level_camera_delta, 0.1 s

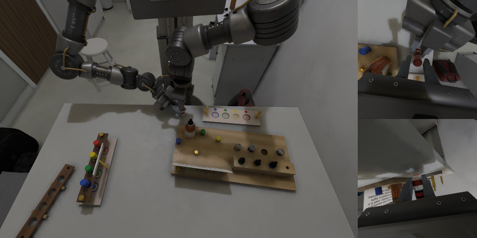R 4 641 457, 75 53 -40, 47 0 88, 23. L 6 580 456, 0 100 0, 28 0 96, 30. Base. Camera 666, -1 84 54, 100 1 0

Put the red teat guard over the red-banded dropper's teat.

R500500500500500500477 L500500500 B500500500
